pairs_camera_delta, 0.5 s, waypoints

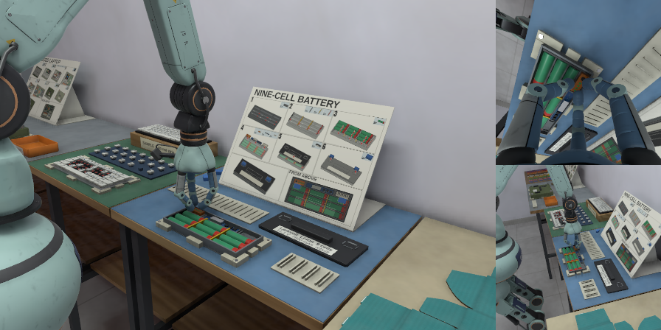R -122 89 920, -2 93 36, 63 -27 73, 14, tips 0 -16 146, 13 8 147, -12 7 147. Base. Camera 442, 2 -94 -34

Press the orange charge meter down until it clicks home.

position x=+0 y=+5 z=+1 rotation rx=+0.0 ry=+0.2 rz=+0.1 grip=-14 thumb thumb_x=+0 thumb_y=+9 thumb_z=+0 index index_x=-9 index_y=-5 index_z=-1 middle middle_x=+8 middle_y=-5 middle_z=-1
